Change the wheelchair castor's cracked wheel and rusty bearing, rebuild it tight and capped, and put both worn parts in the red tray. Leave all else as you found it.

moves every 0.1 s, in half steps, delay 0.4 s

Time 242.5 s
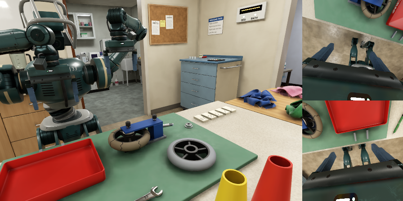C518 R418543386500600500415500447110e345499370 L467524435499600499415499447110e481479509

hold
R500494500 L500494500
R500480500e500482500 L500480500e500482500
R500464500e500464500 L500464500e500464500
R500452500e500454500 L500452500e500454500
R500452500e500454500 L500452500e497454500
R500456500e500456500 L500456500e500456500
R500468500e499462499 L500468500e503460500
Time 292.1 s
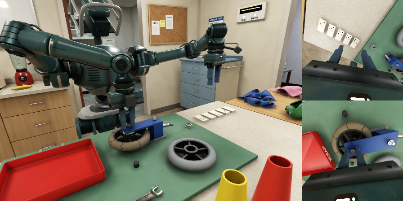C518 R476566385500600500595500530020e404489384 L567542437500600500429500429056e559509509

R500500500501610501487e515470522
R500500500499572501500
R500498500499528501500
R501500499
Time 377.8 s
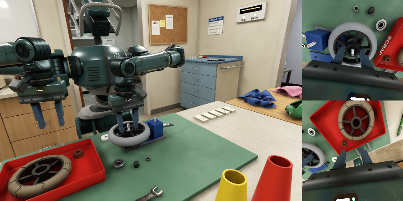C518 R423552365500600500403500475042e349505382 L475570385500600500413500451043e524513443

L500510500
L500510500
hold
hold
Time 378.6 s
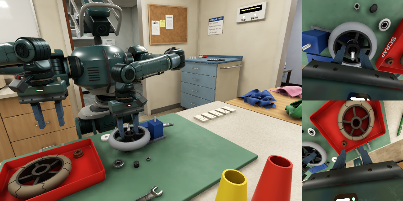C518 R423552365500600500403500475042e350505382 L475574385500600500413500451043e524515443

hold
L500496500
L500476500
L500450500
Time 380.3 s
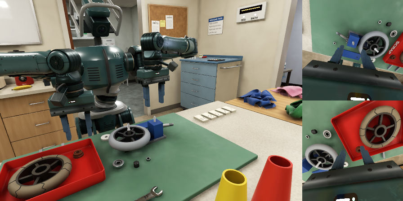C518 R449562361500600500407500462046e377508375 L504550402500600500418500442052e547504467

R537544493499492499500 L593482552501494499500e525500573
R516528496 L592482551500492500500e520500574
L592482551500492500500
L593482552501494499500
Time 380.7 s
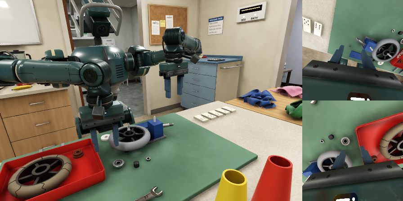C518 R467570358499600500412500453046e395513375 L524546413500600500421500438052e554505484

L592482551501494499500
L590484550500492500500
L588488549500492500500
L568506538
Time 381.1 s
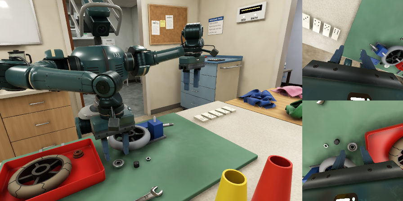C518 R470575358500600500413500451046e397515375 L544542425500600500425499434052e558506498

L546522526500496497500
L522520512
hold
hold
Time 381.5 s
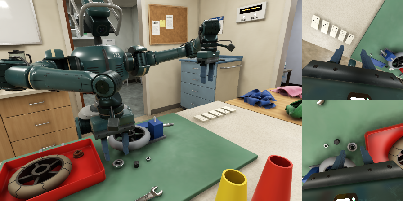C518 R470575358500600500413500451046e397515375 L562539435499600500428499431052e559509508

hold
hold
R501520499
R501538499
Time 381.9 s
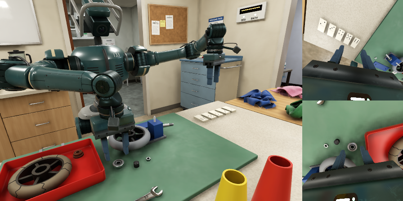C518 R470575358500600500413500451046e397515375 L567542438500600500429500430052e559510510

R501536499
R501520501
R501510501
R500506500
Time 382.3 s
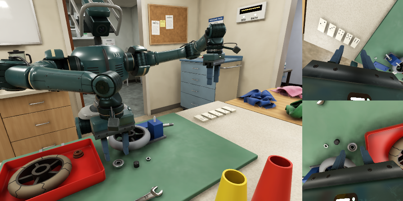C518 R470578358500600500413500451046e397516375 L567542438500600500429500430052e559510510

R499504499
R500502500
R500500500500500500460
R500500500500500500460
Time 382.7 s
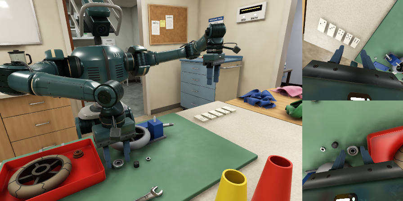C518 R471582358500600500413500451046e398518375 L567542438500600500429500430052e559510510

R500500500500500500460
R500500500500500500466
hold
hold
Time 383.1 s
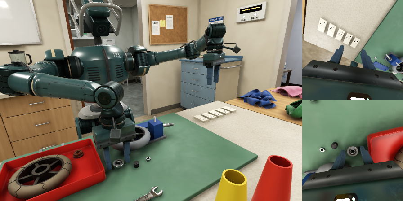C518 R471582357500600500413500451037e398518375 L567542438500600500429500430052e559510510

R500478500
R501454504e499470501
R504432516
R507420531
R510418546
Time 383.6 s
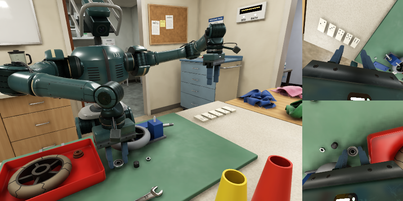C518 R471582357500600500413500451033e398517375 L567542438500600500429500430052e559510510

R511420556
R512426563
R514430564
R514434564
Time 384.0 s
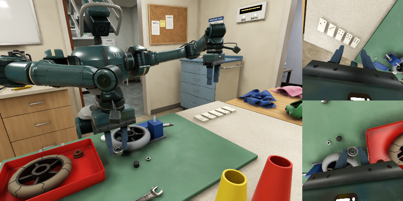C518 R472567362500600500413500451033e397509376 L567542438500600500429500430052e559510510

R514440561
R511468553
R509496538
R504506519
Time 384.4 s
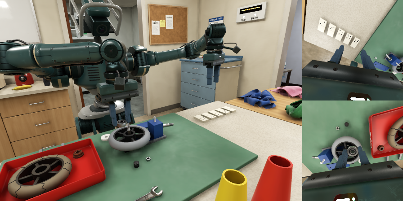C518 R474552375500600500413500451033e399501378 L567542438500600500429500430052e559510510

R501504507
hold
R500500500
R500504497
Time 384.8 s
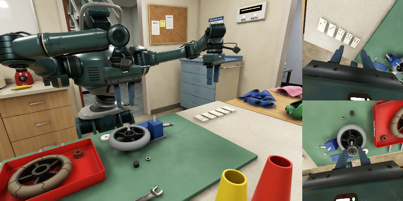C518 R476546385500600500413500451033e401499379 L567542438500600500429500430052e559510510

R500524500
R501546501500498500500e499514496
R501558501
R501556501
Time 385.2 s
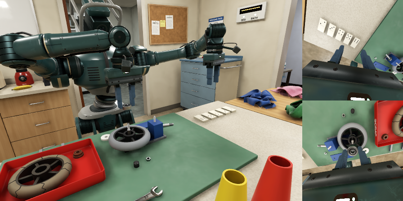C518 R476547386500600500413500451033e401499379 L567542438500600500429500430052e559510510

R499548501
R499536501
R500530500
R500528500
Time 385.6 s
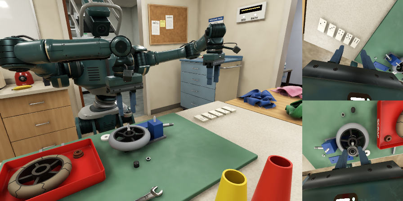C518 R476556386500600500413500450033e401503378 L567542438500600500429500430052e559510510

R500520500
R500512500
R500508500
R500510500
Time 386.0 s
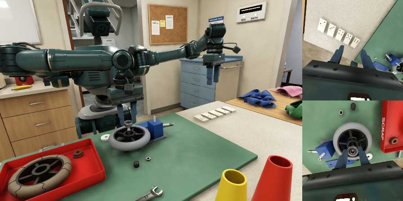C518 R476564386500600500413500450033e401507377 L567542438500600500429500430052e559510510

R500522500
R500534500 L501502499
R499536499
R500524503
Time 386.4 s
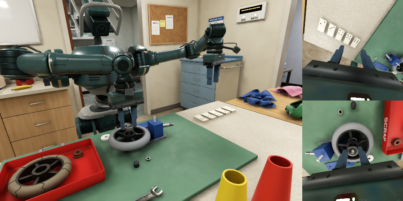C518 R476566386500600500413500450033e401507377 L567542438501600500429500430052e559509510

hold
hold
R500500503
hold
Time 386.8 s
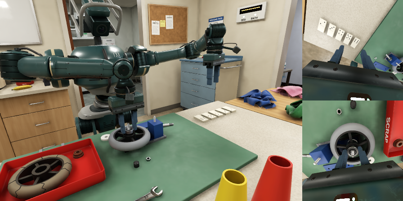C518 R476571386500600500413500450033e401510377 L567543437500600500429500430052e559510510

hold
R500500503500500500510
R500500503500500500509
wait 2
R500496500
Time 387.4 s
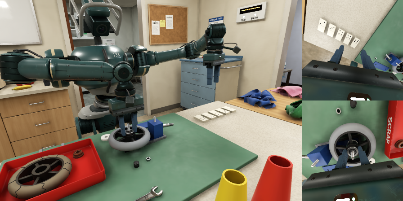C518 R476572386500600500413500450034e401510377 L567543437500600500429500430052e559510510

R500478500
R500456500
R497440500
R489440505500500500514
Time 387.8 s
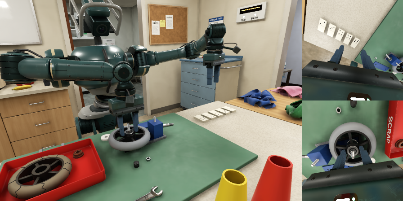C518 R476572386500600500413500450042e401510377 L567543438500600500429500430052e559510510

R463468519
R435502533e444490493
R422528540
R422540543
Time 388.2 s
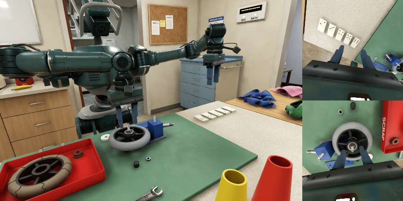C518 R475561387500600500413500450047e400505377 L567543438500600500429500430052e559510510

R429548539
R438554533
R457554524
R475548515
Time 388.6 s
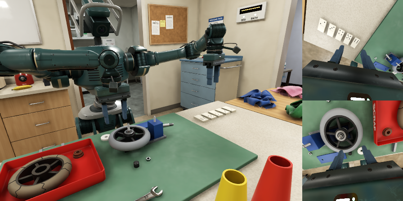C518 R460565394500600499413500450056e387505375 L567543438500600500429500430052e559510510

R490528507
hold
R500500500
hold
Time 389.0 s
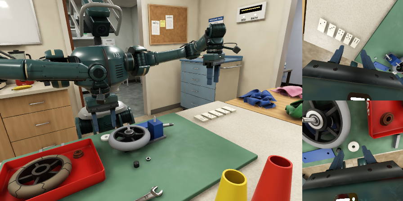C518 R450576399500600500413500450056e380510374 L567542438500600500429500430052e559510510

R500504500
R500522500
R501538501
R500534500
R500522500501500499500
R500512500
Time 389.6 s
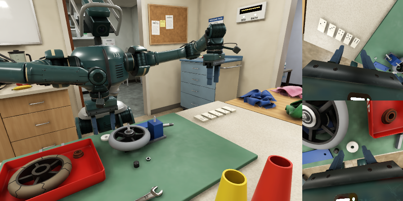C518 R450578400500600500413500450056e380512374 L567543438500600500429500430052e559510510

R500508500
R500504500
Re500492500
hold
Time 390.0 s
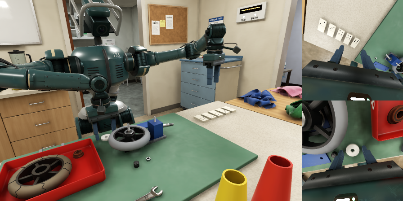C518 R450584400500600500413500451056e380515374 L567543438500600500429500430052e559510510

R500500500500500500460
R500500500500500500460
R500500500500500500460
R500500500500500500460
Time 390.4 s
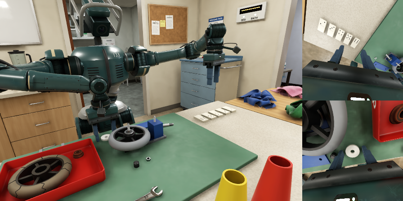C518 R450585400500600500413500451056e380514374 L567543438500600500429500430052e559510510

R500500500500500500490
R500500500500500500490
R500500500500500500490
hold
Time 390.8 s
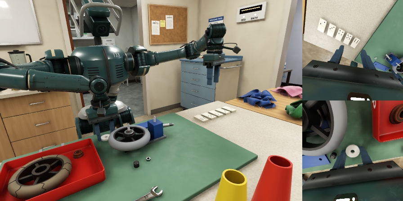C518 R450585400500600500413501451041e380514374 L567543438500600500429500430052e559510510

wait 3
R500478500
R503454497
R514432492
R529424484
R545426475
R559432466
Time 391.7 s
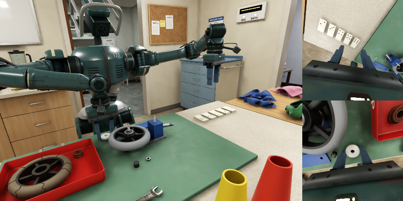C518 R450580400501600500413501450041e380512374 L567543438500600500429500430052e559510510

R568442461
R572452460
R569470463
R559486466
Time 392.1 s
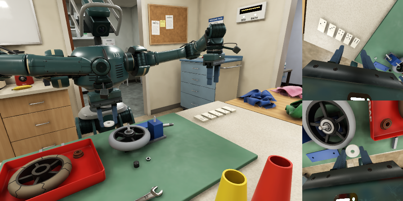C518 R459565395500600501413501451041e386506375 L567543438501600500429500430052e559510510

R539508477
R522522488
R507520496
hold
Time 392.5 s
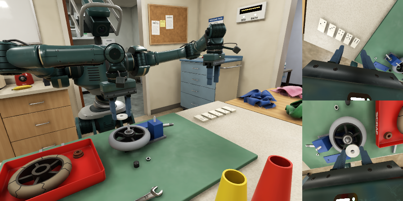C518 R473557387500600501413501450041e398503377 L567543438501600500429500430052e559510510

hold
hold
R500502500
R500508500499500501500
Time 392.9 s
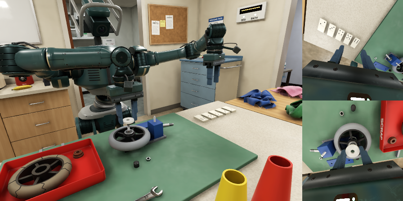C518 R476560386500600501413501450041e401505377 L567543438500600500429500430052e559510510

R500518500e503502500
R500526500e503502500
R500530500e501510499
R500530500
R499522501
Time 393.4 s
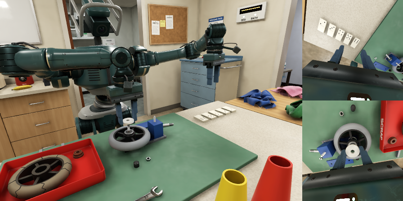C518 R476562385500600500413500450041e401506377 L567543438500600500429500430052e559510510

R500512500
R500508500
R500508500
R500512500
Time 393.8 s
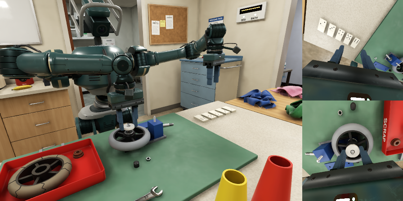C518 R476568385500600500413500450041e401508377 L567543438500600500429500430052e559510510

R501510499
hold
hold
hold
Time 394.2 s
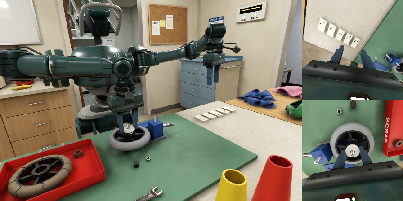C518 R476570386500600500413500450041e401509377 L567543438500600500429500430052e559510510

R500502500500500500510
R500502500500500500509
hold
hold
R500486500500502500500
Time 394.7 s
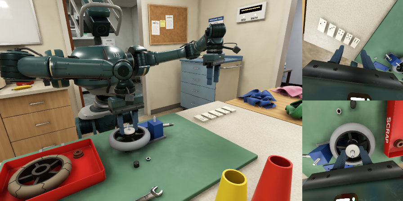C518 R476570386500600500413500450041e401509377 L567542438500600500429500430052e559510510

R500464500500506500500
R503444506500526500500
R506436521500552500500
R511456547500574500514
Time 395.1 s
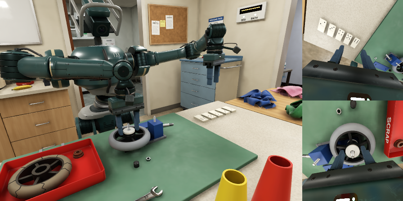C518 R476571386500600500413500451051e401509377 L567543438500600500429500430052e559510510

R519492576500588500500e531472515
R524524593500594500500
R525538597500596500500
R524544593500596500500
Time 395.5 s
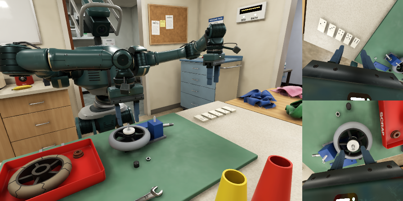C518 R477559389500600500403500475050e402502378 L567543438500600500429500430052e559510510

R521552587500594500500
R516556570500586500500e549504523
R510556546501572499500
R506542521501548499500
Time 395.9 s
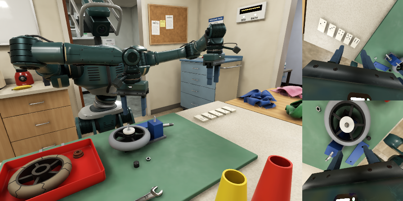C518 R482564408500600500409500541064e413500383 L567543438500600500429500430052e559510510

R503522509
hold
R500500500500500500500
hold
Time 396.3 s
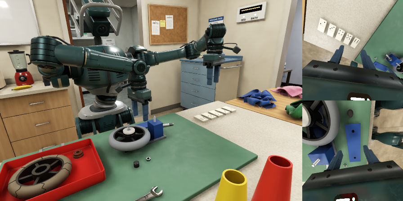C518 R484576420500600500446500584064e420502386 L567543438500600500429500430052e559510510

hold
R499520499
R497538500
R499536501
R500522500
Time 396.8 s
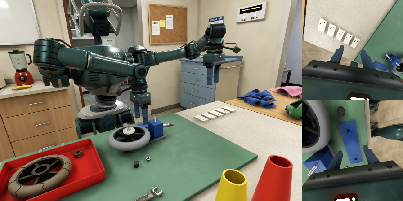C518 R485577421500600500450500587064e421502386 L567543438500600500429500430052e559510510

R500510500
R500506500
R500504500
hold
